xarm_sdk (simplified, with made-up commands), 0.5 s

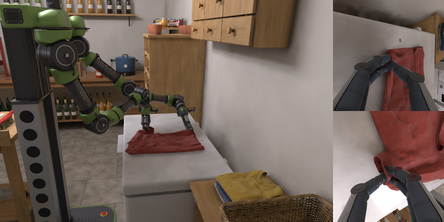R 462 142 888, 1 -20 -98, -42 -89 18, 0, tips 0 -5 144, 12 2 147, -12 2 146. L 731 88 891, 26 -61 -75, -17 -79 59, 0, tips 0 5 146, 12 -4 147, -12 -5 147. Base. Camera 374 -1263 1484, 14 94 -32, 99 -15 1
right.set_servo_cartesian([462.3, 141.7, 888.1, 169.6, -5.1, -24.1])
right.set_gripper_position(0)
right.move_thumb(0.0, -5.3, 144.2)
right.move_index(11.5, 1.7, 146.5)
right.move_middle(-11.5, 2.4, 146.0)
left.set_servo_cartesian([730.8, 88.4, 890.8, 142.0, -18.1, 1.7])
left.set_gripper_position(0)
left.move_thumb(0.0, 4.9, 145.9)
left.move_index(11.5, -3.9, 147.0)
left.move_middle(-11.5, -4.9, 146.6)
base.move(0.0, 0.0, 0.0)

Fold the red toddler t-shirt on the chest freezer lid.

right.set_servo_cartesian([461.3, 115.2, 918.4, 174.9, -6.9, -19.2])
right.move_thumb(0.0, 20.2, 127.9)
right.move_index(11.5, -20.5, 133.5)
right.move_middle(-11.5, -18.7, 133.6)
left.set_servo_cartesian([731.3, 82.2, 897.2, 148.7, -17.8, 1.1])
left.move_thumb(0.0, -24.0, 126.2)
left.move_index(11.5, 19.8, 133.7)
left.move_middle(-11.5, 16.5, 134.4)
base.move(0.0, -0.1, 0.0)
